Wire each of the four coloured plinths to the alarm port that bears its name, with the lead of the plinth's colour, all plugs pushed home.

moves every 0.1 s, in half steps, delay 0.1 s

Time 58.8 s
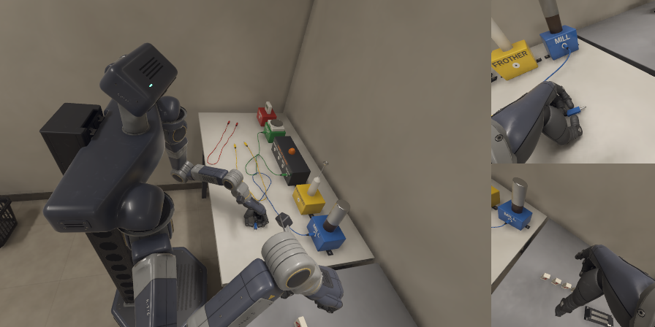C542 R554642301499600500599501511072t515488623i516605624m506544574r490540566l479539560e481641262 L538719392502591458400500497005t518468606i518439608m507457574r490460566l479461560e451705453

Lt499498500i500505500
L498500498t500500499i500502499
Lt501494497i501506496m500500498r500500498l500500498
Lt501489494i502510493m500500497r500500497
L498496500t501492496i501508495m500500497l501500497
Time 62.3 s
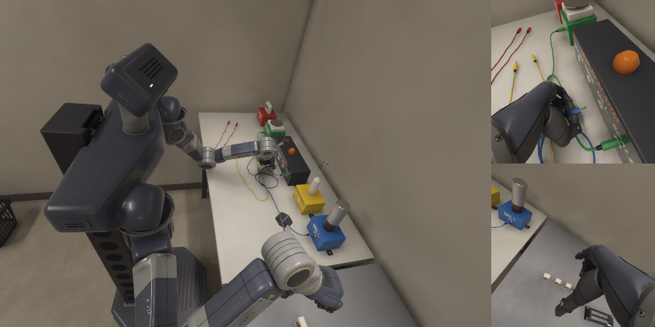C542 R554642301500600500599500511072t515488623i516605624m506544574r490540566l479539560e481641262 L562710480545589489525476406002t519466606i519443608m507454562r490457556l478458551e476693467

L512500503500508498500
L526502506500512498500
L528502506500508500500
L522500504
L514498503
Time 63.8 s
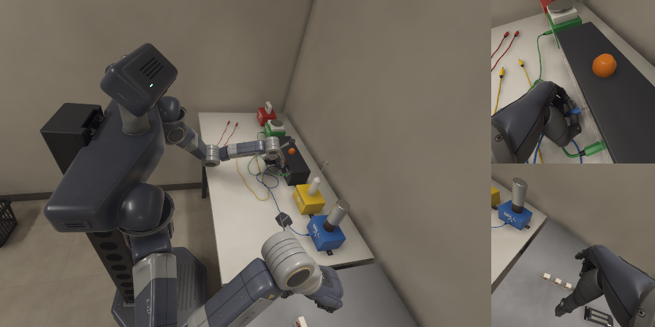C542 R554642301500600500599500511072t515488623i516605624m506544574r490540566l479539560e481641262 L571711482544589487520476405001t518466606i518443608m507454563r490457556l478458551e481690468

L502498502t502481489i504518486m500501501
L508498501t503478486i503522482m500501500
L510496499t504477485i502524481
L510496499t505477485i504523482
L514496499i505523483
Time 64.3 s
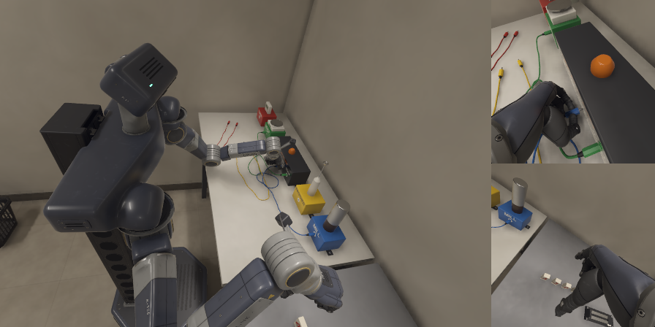C542 R554642301500600500599500511072t515488623i516605624m506544574r490540566l479539560e481641262 L572711482544589487520476405000t516465606i519444608m507455563r490457556l478458551e482689468

L516496499
L518492497
L522492495
L522492495
L524492496
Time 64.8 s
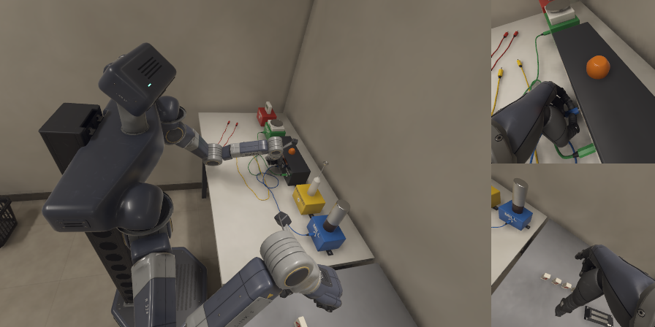C542 R553642301500600500599500511072t515488623i516605624m506544574r490540566l479539560e481641262 L573711482544589487521476405000t516464605i518443608m507455563r490457556l478458551e484688468

L522494497
L520492497
L522494499
L524494500
hold
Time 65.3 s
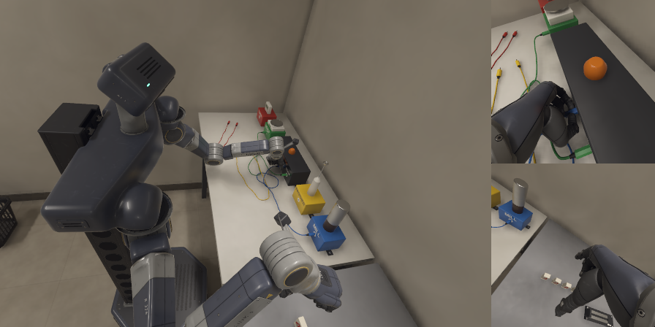C542 R553642301500600500599500511072t515488623i516605624m506544574r490540566l479539560e481641262 L575711482544589487521476405000t515464605i518443609m507455563r490457556l478458551e486687468

hold
hold
L510496499t504488494i503514492e499496508
L500498500t501500500i500501500
L498498500t500502500i500499500
L498498498t500503501i500498500
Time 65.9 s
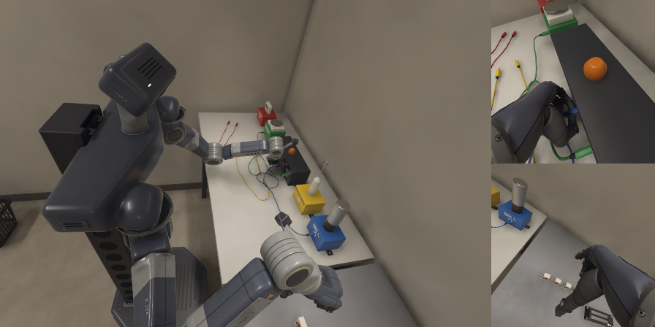C542 R553642301500600500599500511072t515488623i516605624m506544574r490540566l479539560e481641262 L575711482544589487521476405000t514464605i518443609m507455563r490457556l478458551e485687469

L498496498t500504500i500497499
L494492498t500508502i499492499m500501503r500501502l500501501
L490486499t502505501i499493499m500501506r500503503l500500503
L482478499r500502506l500501503
L472464496t502500500i500500499m499500506r500501504l501502506
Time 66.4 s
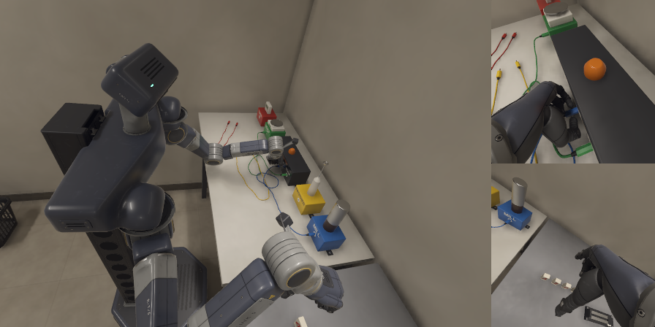C542 R554642301499600500599501510072t515488623i516605624m506544574r490540566l479539560e481641262 L574709482544589487520476405012t514472606i517434608m507456566r490459558l478459552e484687469

L464452494i500501500m499500506r500500503
L459444493t501500500r500500502l500500503
L457444491r500500502l500500502
L461452491r500500502
L471464490r500500502e501492510
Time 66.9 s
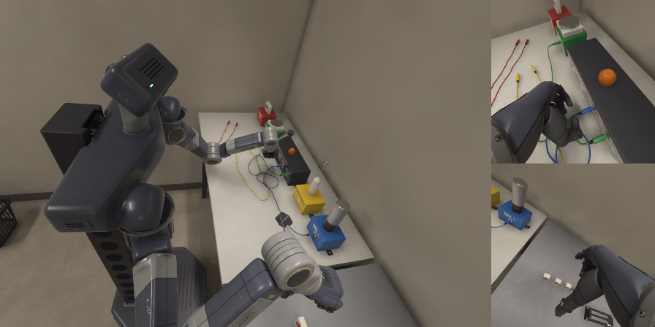C542 R554642301499600500599501511072t515488623i516605624m506544574r490540566l479539560e481641262 L564696480545589487520476405012t517472606i517433608m506457574r490460563l478460558e482688470

L484480495r500500502
hold
hold
hold
L498500500
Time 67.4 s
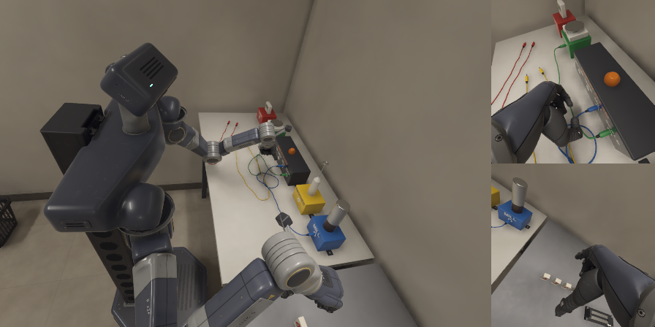C542 R554642301499600500599501511072t515488623i516605624m506544574r490540566l479539560e481641262 L561691479544589487520476405012t517472607i517433608m506457574r490460566l478461559e482687472

B500506504
B501515512
B501526520
B501536528
B501545535
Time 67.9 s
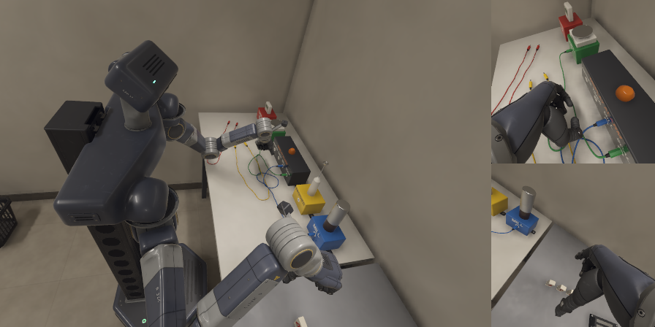C542 R557643314499600501599500515072t515488623i515605624m506544574r490540566l479539560e485641270 L556691491545589489524477406012t517472607i517433608m506457574r490460566l478461559e479687479

B502552541
B502558545
B501562548
B500565551
B500566552
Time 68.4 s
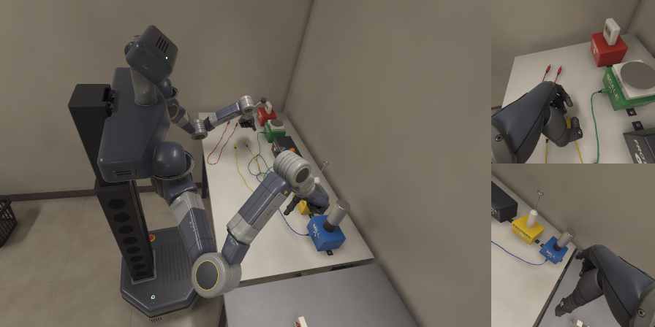C542 R563642368499600500595501532072t515488623i515605624m506544574r490540566l479539560e499641310 L532692543546589497540476411012t517472607i517433608m506457574r490460566l478461559e459687515

B501564550
B501561548
B501557545
B501551540
B501542533
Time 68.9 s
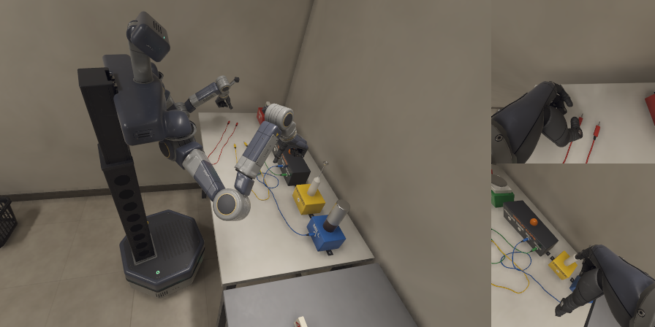C542 R558642428500600500587501549072t515488623i515605624m506544574r490540566l479539560e506641358 L495692593546589505555476420012t517472607i517433608m506457574r490460566l478461559e428687553

B501533526
B501524519
B501514511
hold
hold
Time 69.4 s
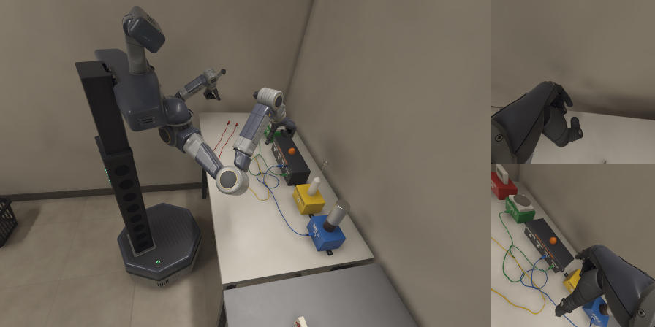C542 R552642452500600499583501555072t515488623i515605624m506544574r490540566l479539560e506641382 L477692612546589508561476425012t517472607i517433608m506457574r490460566l478461559e411687569

hold
hold
hold
hold
hold
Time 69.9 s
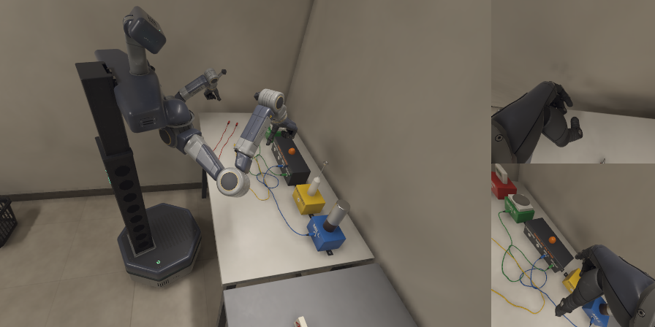C542 R553642450500600500583501555072t515488623i515605624m506544574r490540566l479539560e506641382 L478691611545589509561476425012t517472607i517433608m506457574r490460566l478461559e411687569

hold
hold
R491508511t500506502i500494502 L498490496511512507500
R484520523502502500500t500512501i500489501 L496480494519526517500
R475536540504506504500i500488501 L495472492525532518500
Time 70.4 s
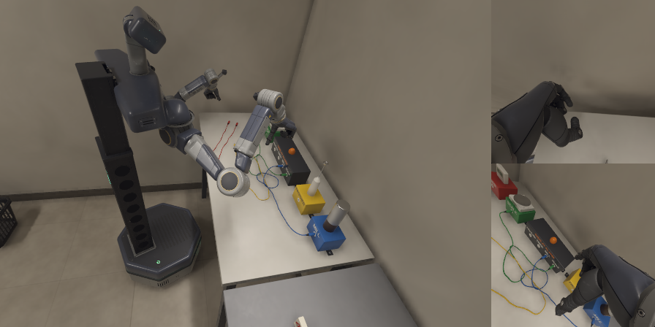C542 R552644452500600500584500555068t515491624i516602625m506544574r490540566l479539560e507642382 L477690611542590510557483420012t517472607i517433608m506457574r490460566l478461559e411687569

R468550554508510505500t500511499i500489496 L495468488527536518500
R462562567510512505500t500509495i500488489 L493462486529538520500
R457570575512514505500t500511489i500487483e508542526 L491456485533536520500e475490518
R455572577515516507500t501511484i501489487e508544528 L491454483535536518500e469490518
R453572575515516507500t501510487i501490493e508548536 L491452483535536514500e467492514
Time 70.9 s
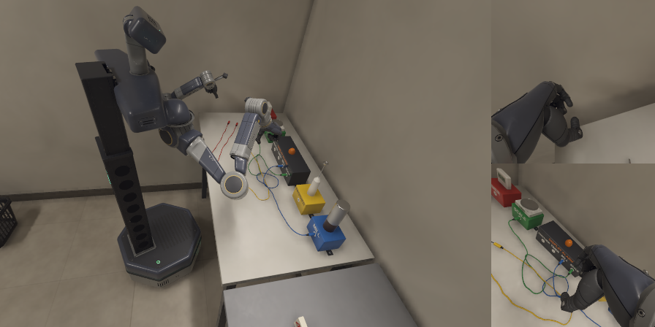C542 R542660470495599509589500545036t516510617i516579612m506544574r490540566l479539560e508651388 L476680608530592525526517405012t517472607i517433608m506457574r490460566l478461559e405685573

R455572575514516505500t501512492i501490498e507552540 L489448483535536512500
R455572577514516505500t501510497i501494499e505552544 L487448481537536512500
R453572577514516505500t501510499i501495500e503552548 L487448481539534507500
R453572575514516505500t499500499i500497499l500500499e497556550 L487446481538534503500
R455572575516516503500t500505498i502490496m500500498r500500498l500500498e492556553 L487444481538532501500
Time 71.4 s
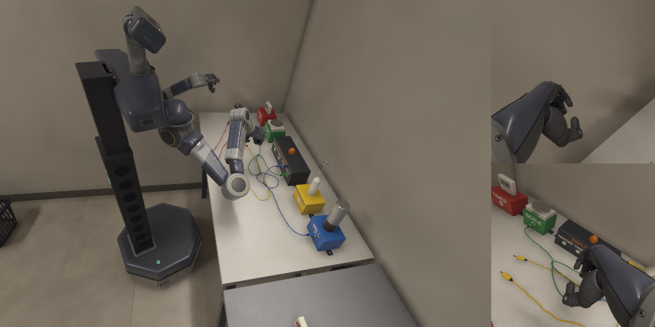C542 R530681492492597524595501531015t517526607i517568608m506544574r490540566l479539560e510665399 L473665604533583546491551414012t517472607i517433608m506457574r490460566l478461559e394683576

R455574575516516503500t500499500i500499500m501500500r501500500l500501500e488556555 L485442481538532499500
R455574575514516503500t501502500m500500501r500500501l500500501e484556557 L485442479538532495500
R457572571514516503500t500502500i500499501m500500501r500500501l500500501e480552556 L485440479538530493500
R460564565512512501500t501511496i502489495m500500497r500500497l500500498e477544548 L483438479537528489500
R468556554510510499500t500500501i500501500m500500501r500501500l501500500e479536542 L483438479535528486500
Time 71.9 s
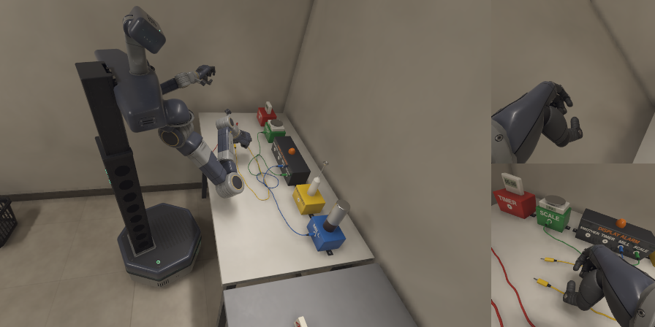C542 R517701513493592538598501517010t517528606i518564607m506543574r490540566l478539560e506681414 L470648599550562560471578444012t517472607i517433608m506457574r490460566l478461559e376682574

R475542540506506500500i499505502m500500501r500500501e486524533 L483438479535528484500
R482530527l500500501e492514523 L485438479533528482500
R491516513502502500500e497506512 L485440479529526478500
R498504502e500502502 L487444481525524478500
L489446483523522478500
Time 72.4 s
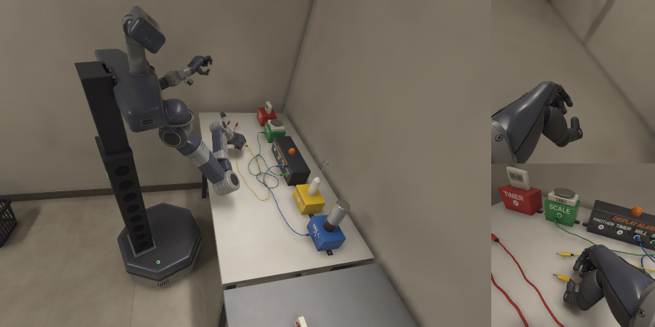C542 R512710522495591542599500513012t517528607i518566608m506543574r490540566l479539560e502687422 L467631594573533560476595478012t517472607i517433608m506457574r490460566l478461559e358682564

L489452485519518481500
L493472490511510487500
hold
hold
hold
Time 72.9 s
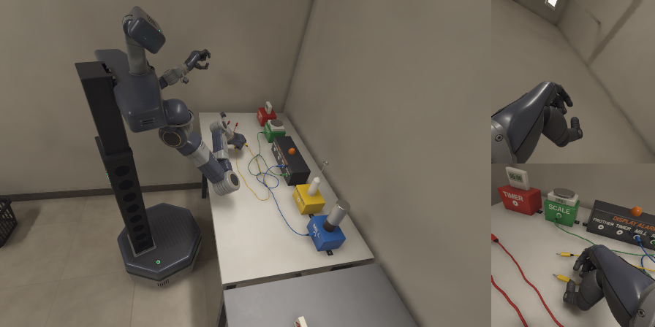C542 R513710522495591542599500513012t517528607i518566608m506543574r490540566l478539560e502687422 L465622592582517554485598491012t517472607i517433608m506457574r490460566l478461559e356685558

hold
hold
L498498496
R498498496 L500498494
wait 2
L498500496
hold
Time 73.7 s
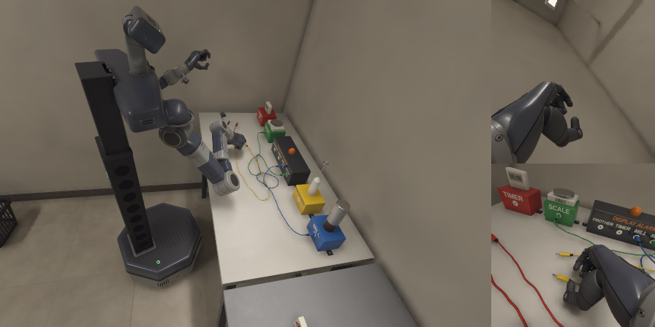C542 R512710521495591542599500513012t517528607i518566608m506543574r490540566l478539560e502687422 L466622591582517554485598491012t517472607i517433608m506457574r490460566l478461559e356686558

R498506504500498500500
R499518512
R497528518500498500500
R497530516
R497528510500498500500
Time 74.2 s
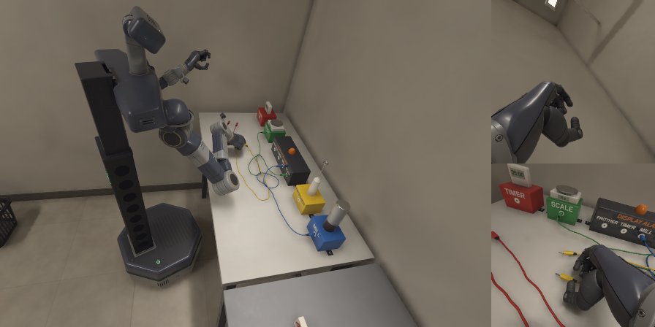C542 R512714524494591542599500514012t517528607i518566608m506543574r490540566l478539560e502687423 L465622591582517554485598491012t517472607i517433608m506457574r490460566l478461559e356686558

R498524504
R500518500
hold
hold
hold
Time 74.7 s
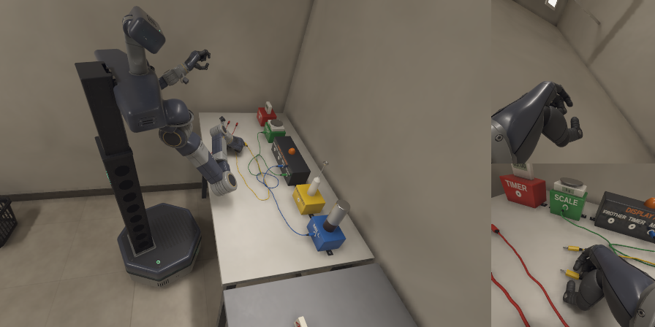C542 R512719526494591542599500515012t518528606i518566608m506543574r490540566l478539560e500689424 L465622591582517554485598491012t517472607i517433608m506457574r490460566l478461559e356686558

Rt500505500i501495500
R498500500
R498500502i501495500
Ri500495500
R500500500i500495500
R500500500t499502500i500495500
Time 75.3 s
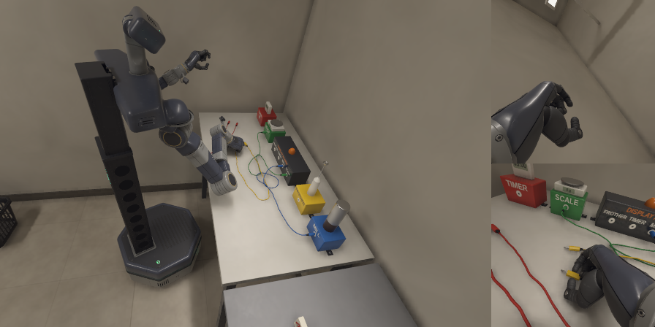C542 R512719526493591542599500515005t518532606i519561608m506543574r490540566l478539560e500689424 L465622591582517554485598491012t517472607i517433608m506457574r490460566l478461559e356686558

R498500502t500499500i500499500
Rt501504497i501496497m500500499r500500498l501500499e506494502
Rt501510495i502491494m500500497r500500497l501500497
R500496500t501511495i502490494
R500482498t500505498i501494497m500500497r500500497l501500497 L498498498
